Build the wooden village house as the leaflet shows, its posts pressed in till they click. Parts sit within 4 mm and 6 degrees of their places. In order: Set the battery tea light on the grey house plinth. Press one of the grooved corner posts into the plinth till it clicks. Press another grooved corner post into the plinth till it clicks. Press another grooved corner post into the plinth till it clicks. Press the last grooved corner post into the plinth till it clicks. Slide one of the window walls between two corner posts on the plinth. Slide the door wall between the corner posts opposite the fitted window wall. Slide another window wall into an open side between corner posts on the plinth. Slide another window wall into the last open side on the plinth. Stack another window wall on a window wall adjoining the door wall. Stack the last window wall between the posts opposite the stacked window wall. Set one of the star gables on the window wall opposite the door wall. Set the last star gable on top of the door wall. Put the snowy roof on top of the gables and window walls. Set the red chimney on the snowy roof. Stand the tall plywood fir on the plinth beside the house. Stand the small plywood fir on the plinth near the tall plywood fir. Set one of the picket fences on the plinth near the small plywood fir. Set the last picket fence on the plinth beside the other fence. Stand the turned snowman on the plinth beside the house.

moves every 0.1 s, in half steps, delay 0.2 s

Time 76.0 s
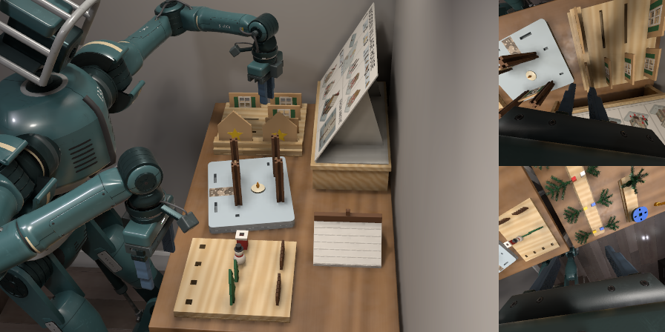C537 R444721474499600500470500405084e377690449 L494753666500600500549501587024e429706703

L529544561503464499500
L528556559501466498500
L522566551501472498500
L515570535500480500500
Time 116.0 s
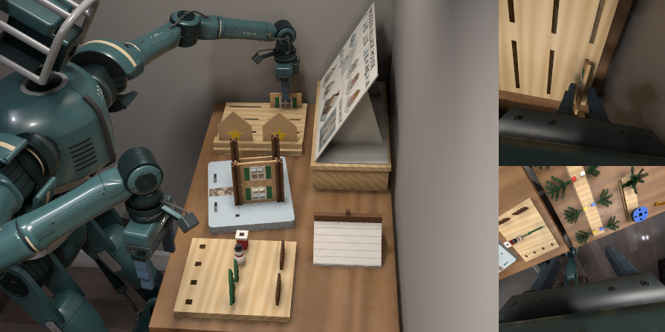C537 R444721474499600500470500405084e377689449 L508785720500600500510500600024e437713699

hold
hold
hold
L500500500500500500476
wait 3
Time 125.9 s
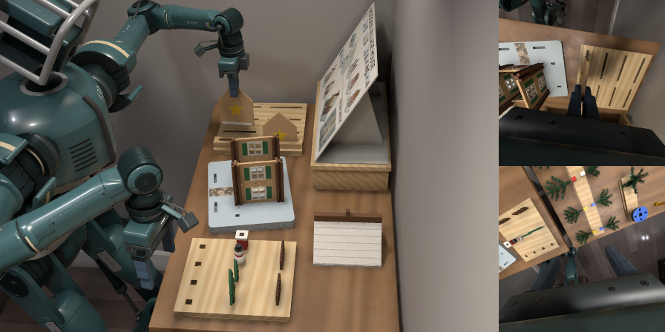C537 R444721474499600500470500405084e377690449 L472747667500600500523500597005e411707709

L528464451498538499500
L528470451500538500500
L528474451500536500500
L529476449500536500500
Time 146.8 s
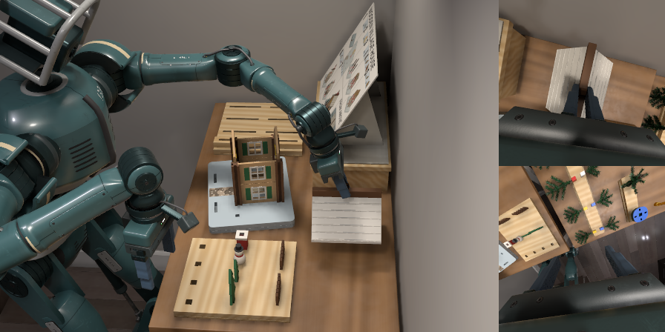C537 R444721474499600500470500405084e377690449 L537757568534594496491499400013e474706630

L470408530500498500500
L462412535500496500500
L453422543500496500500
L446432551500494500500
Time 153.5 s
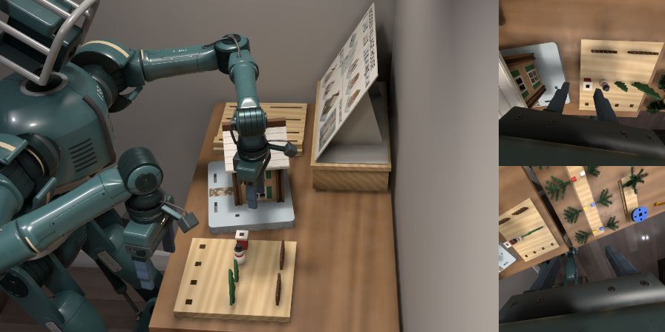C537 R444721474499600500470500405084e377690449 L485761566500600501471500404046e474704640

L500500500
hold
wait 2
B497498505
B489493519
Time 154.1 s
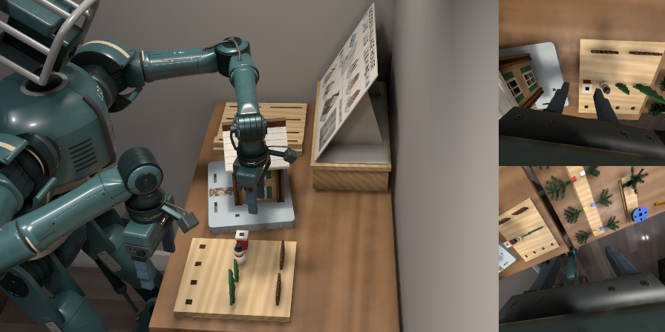C537 R444721474499600500470500405084e377690449 L485764565500600500471500404046e474706640

B479486537
B472481550
B470479554
B474481547
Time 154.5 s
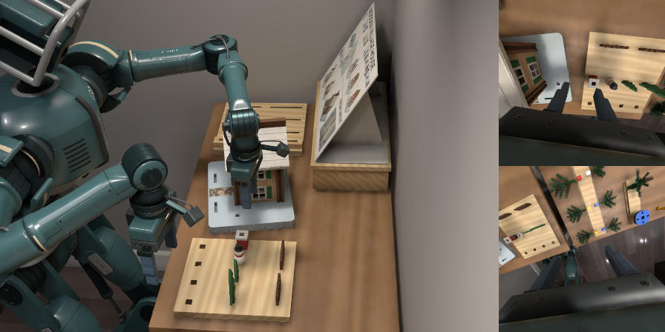C537 R445721478499600500477500403084e379690448 L480764572500600500478500402046e465706644

B482488532
B493495514
hold
hold
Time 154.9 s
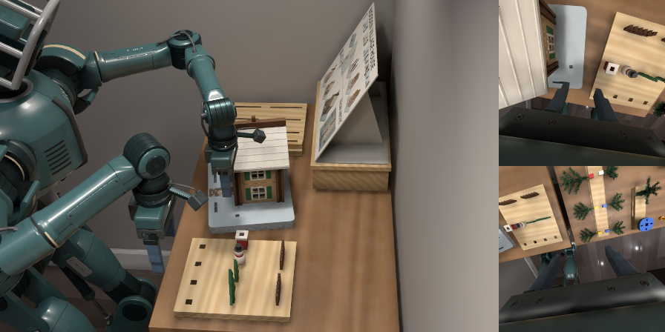C537 R445721484499600500489500401084e384690447 L468763582501600500490500400046e443706653

hold
hold
hold
hold
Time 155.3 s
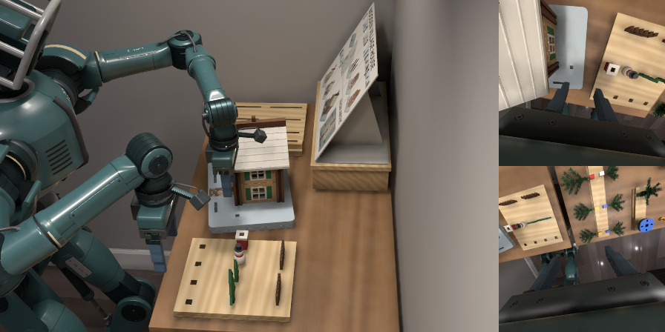C537 R446721484499600500489500401084e385690447 L469764582500600500490500400046e443706653

L507498481
L515496459
L522502440
L525514430
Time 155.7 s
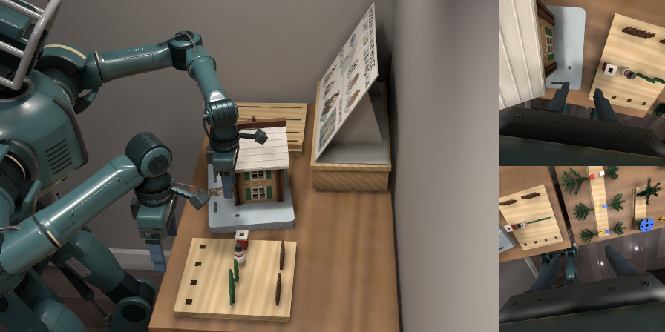C537 R446721484499600500489500401084e385690447 L470763579500600500490500400046e443706652

L521534435
L516552449
L512560468
L506558483
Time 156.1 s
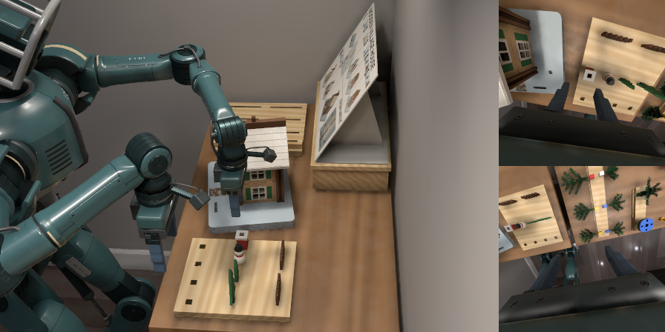C537 R446721484499600500489500401084e385690447 L474768566500600500490500400046e446708637

L502548494
L501532498
L500514500
L500506500
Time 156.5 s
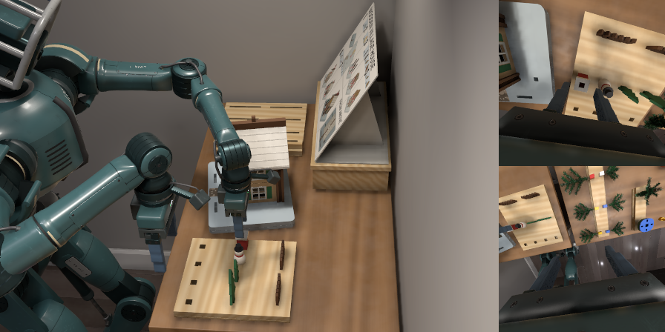C537 R446721484499600500489500401084e385690447 L475779562500600500490500400046e446714631

hold
hold
hold
hold
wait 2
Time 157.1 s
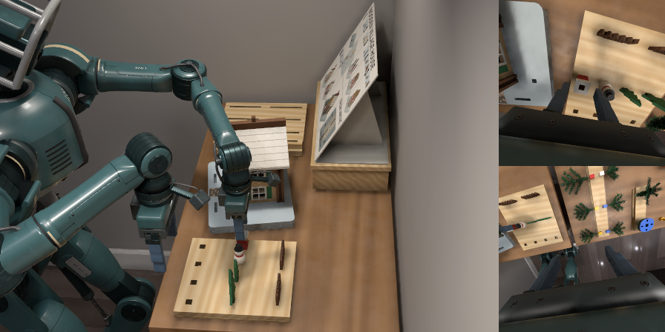C537 R446721484499600500489500401084e385690447 L475781562500600500490500400046e446715631

hold
L500520500
L498540499497500501500
L498544499
L500532500
L500518500
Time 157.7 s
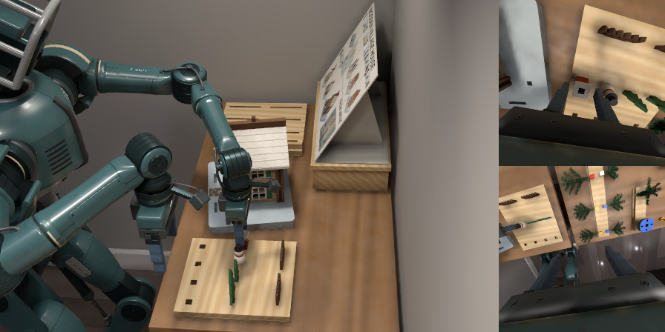C537 R446721484499600500489500401084e385690447 L475785562500600499490499400046e446717631

hold
hold
hold
L500500500500500500460
L500500500500500500460
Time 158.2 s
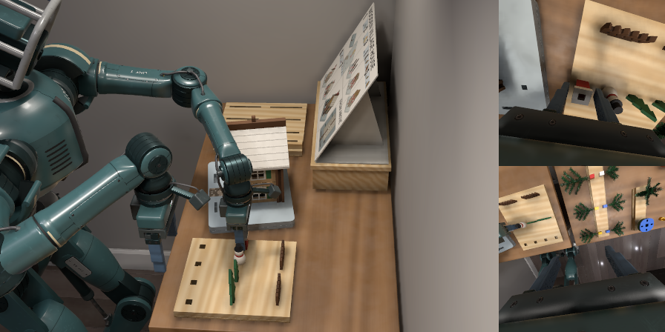C537 R446721484499600500489500401084e385690447 L475790562500600499490499400046e445720631

L500500500500500500460
L500500500500500500464
hold
hold
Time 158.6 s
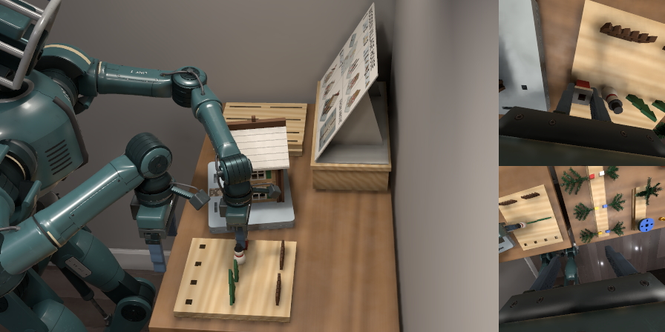C537 R446721484499600500489500401084e385690447 L475790562500600499490499400029e445720631

L500486500
L501462503
L502438507500498500500
L504420518
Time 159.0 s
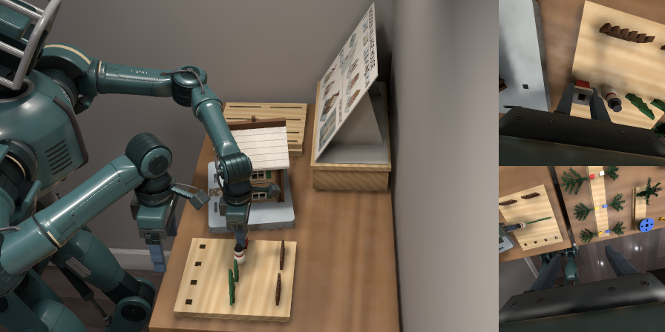C537 R446721484499600500489500401084e385690447 L475789562500600499490499400028e445719631

L504412529500498500500
L507412539500496500500
L508416548502496501500
L509420557502496501500
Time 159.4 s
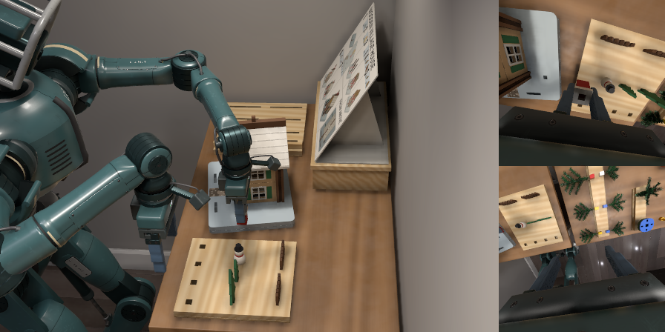C537 R446721484499600500489500401084e385690447 L476773566500600499491499400028e446711636

L510426561500494500500
L510428565500494500500
L512432568502494501500
L512434572501494503500
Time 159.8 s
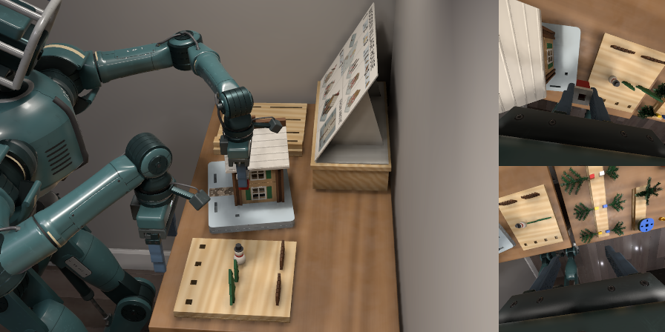C537 R446721484499600500489500401084e385690447 L478753579500600499496499400028e444702646

L513436575501494503500
L513438575502492501500
L512442572
L511448570500494500500
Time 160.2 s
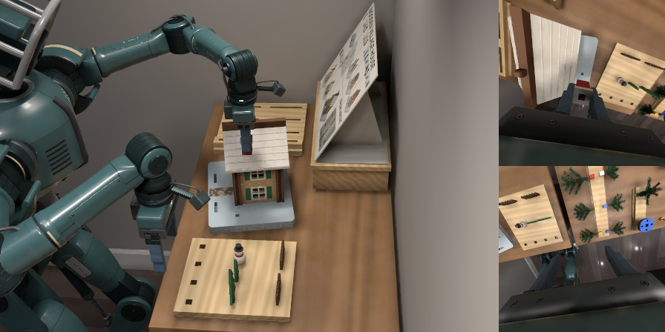C537 R446721484499600500489500401084e385690447 L481739595499600499500499400028e441696657

L512454568500492500500
L513462564502494501500e478480530
L509478552502496501500
L506500536
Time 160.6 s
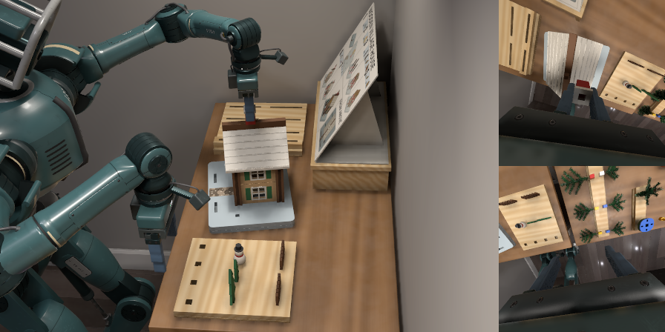C537 R446721484499600500489500401084e385690447 L483728610500600499505499400028e436692665

L504512518
hold
hold
L498500499
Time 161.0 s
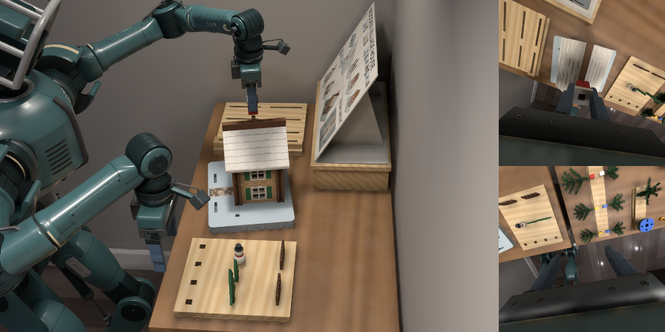C537 R446721484499600500489500401084e385690447 L485728617499600500506500400028e434691669

hold
L500500500
L500504500
L502510501498498499500
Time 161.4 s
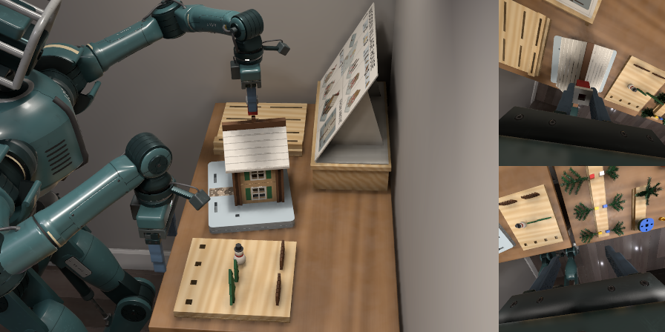C537 R446721484499600500489500401084e385690447 L485728617500600500506500400028e434691669

L501518503
L499520502
L500522500
L500522500
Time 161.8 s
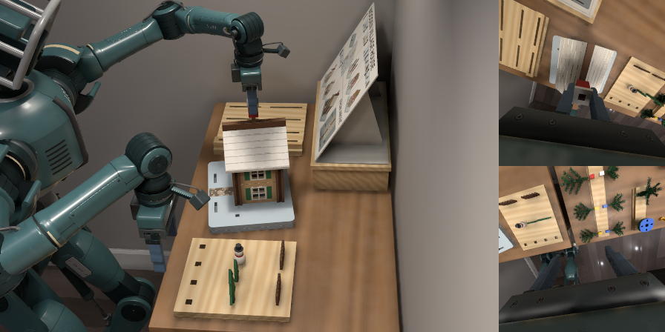C537 R446721484499600500489500401084e385690447 L485730617500600499507499400028e434693670

L500518500
hold
hold
L500502500500500500518
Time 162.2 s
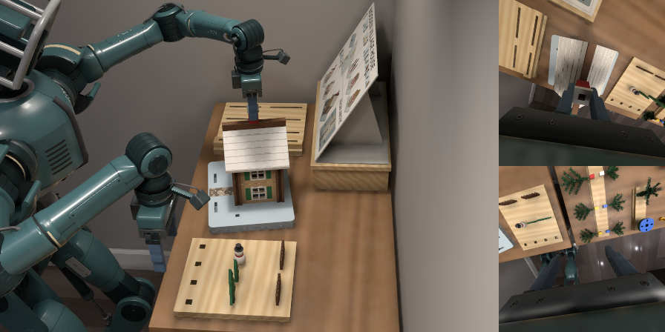C537 R446721484499600500489500401084e385690447 L485734617500600499507499400028e434695671

hold
hold
hold
L500494500
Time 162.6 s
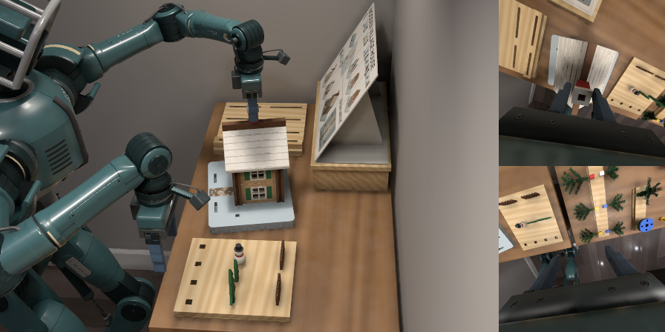C537 R446721484499600500489500401084e385690447 L485734617500600499507499400045e434695671

L500470500
L501442496
L501422479499492502500e504452472
L502420458501482504500e509440452
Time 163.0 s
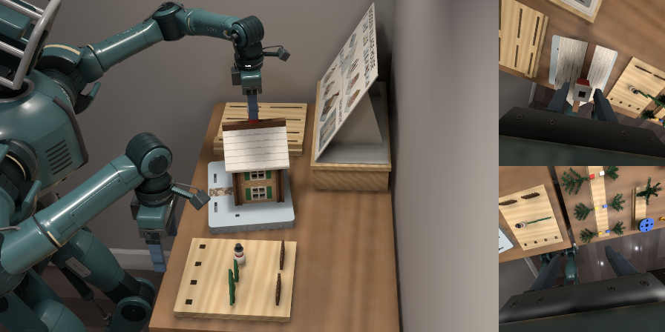C537 R446721484499600500489500401084e385690447 L485730617500600499507499400046e434694671

L504448436500474506500e519456437
L506486419497468508500
L507516411497464509500
L505532408497462509500
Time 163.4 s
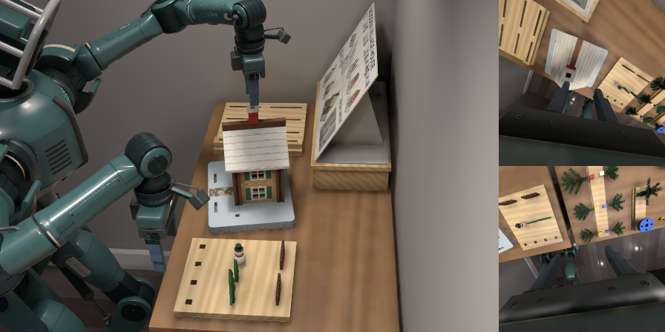C537 R446721484499600500489500401084e385690447 L485717607496600498521499402046e436684661

L501542409497462508500
L496544409495462507500
L492544410494464506500
L490542409494464506500
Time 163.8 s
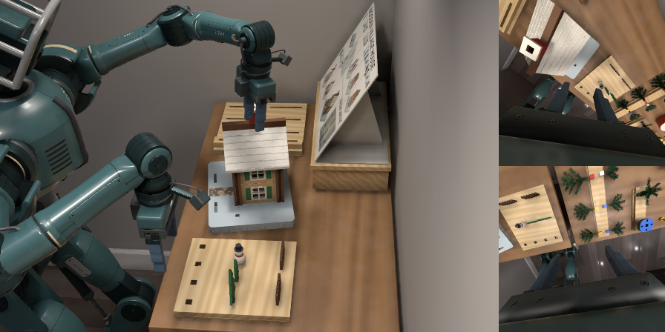C537 R446721484499600500489500401084e385690447 L486724587490599495548500412046e441685646

L487540412494464506500
L485542412494464506500
L483542411492464505500
L481544410492462505500
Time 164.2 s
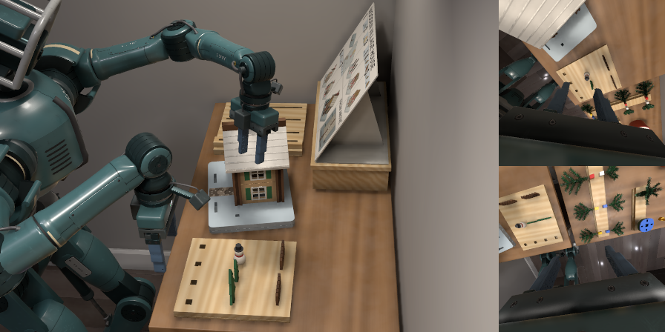C537 R446721484499600500489500401084e385690447 L483733568487598487570500428046e444690635

L479542412492462505500
L479542412492464504500
L477544411490464503500
L479546412490464503500
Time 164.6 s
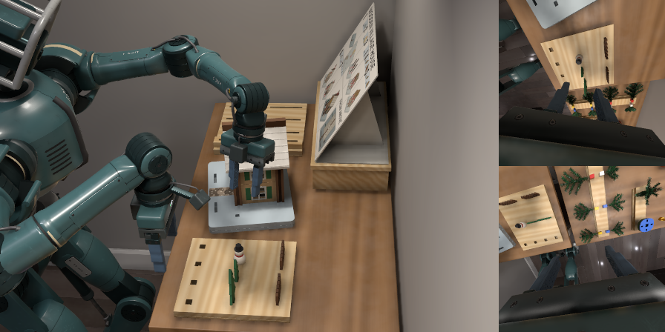C537 R446721484499600500489500401084e385690447 L479742548488597479587500450046e445695625

L480548419490466503500
L480550420491466501500
L483552430492470499500
L485552441494476500500
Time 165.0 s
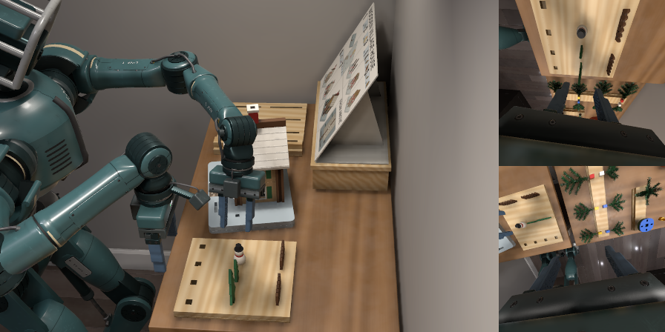C537 R446721484499600500489500401084e385690447 L474753530492595470597500475046e444701615

L492548463496484501500
L496538482
L499522496498498499500
hold
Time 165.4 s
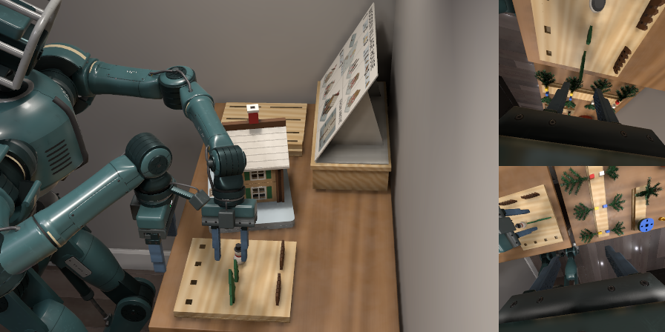C537 R446721484499600500489500401084e385690447 L471763519497594466600500490046e443706607

hold
hold
L496514499499500502478
L494532500501500503500
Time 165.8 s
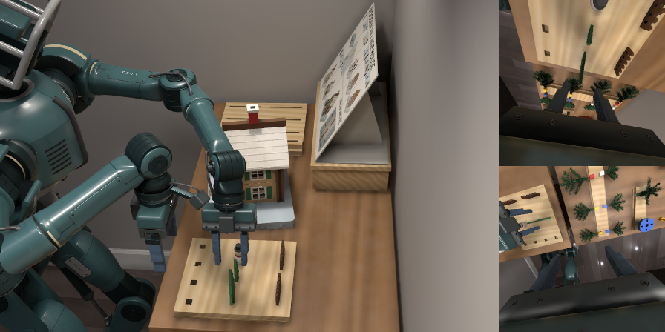C537 R446721484499600500489500401084e385690447 L471765519497594465600500491046e443708607

L496542501
L498542499
L500536500
L500526500
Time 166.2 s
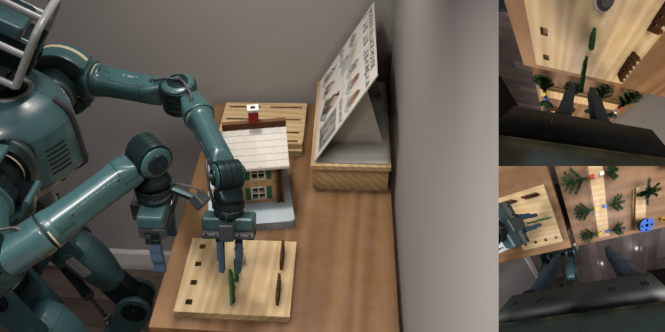C537 R446721484499600500489500401084e385690447 L470772519496594465600501490024e442711606

L500514500
hold
hold
L500500500500500500476
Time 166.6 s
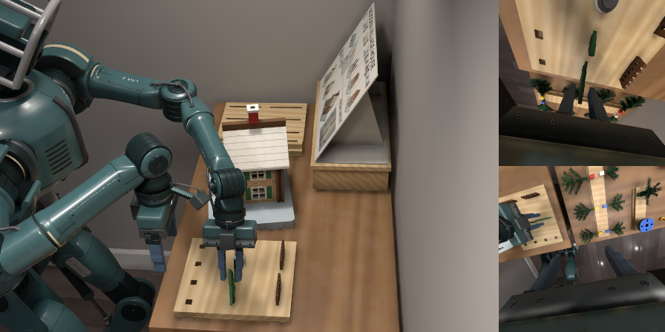C537 R446721484499600500489500401084e385690447 L471776519496594466600501491024e442714606

hold
hold
hold
hold
hold
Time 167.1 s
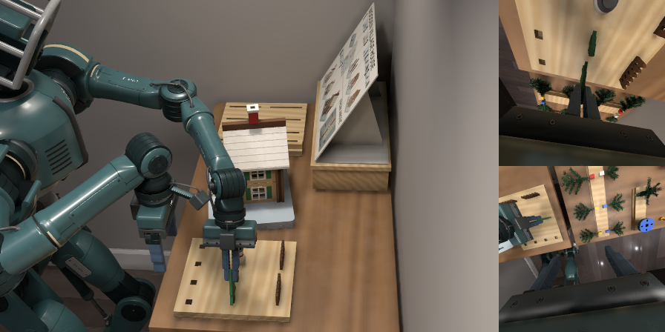C537 R446721484499600500489500401084e385690447 L471777519496594466600501491006e442714606

L500496500
L499474502
L497452508
L485446531
L471454556
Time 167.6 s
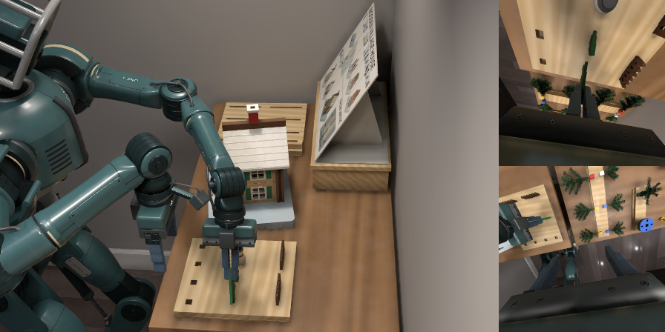C537 R446721484499600500489500401084e385690447 L470774519496594465600501491005e442713606

L462468576500498500500
L455482584
L452492591499498502500e503474603
L451498595499498502500
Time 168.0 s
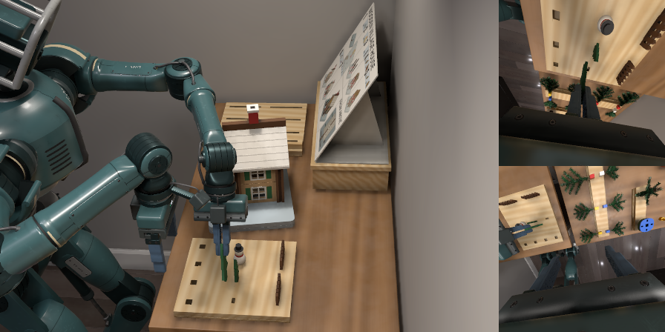C537 R446721484499600500489500401084e385690447 L465765529497594465600500491005e446706620

L453498596501498503500
L454500598501498503500
L456500599501496503500
L460502600
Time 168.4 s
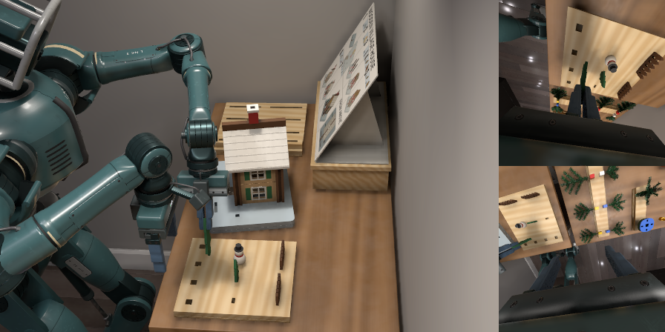C537 R446721484499600500489500401084e385690447 L456763549498594465600500493005e445701642

L463502602500498500500
L465500602500498500500
L467500603
L470500602501498503500e433500597
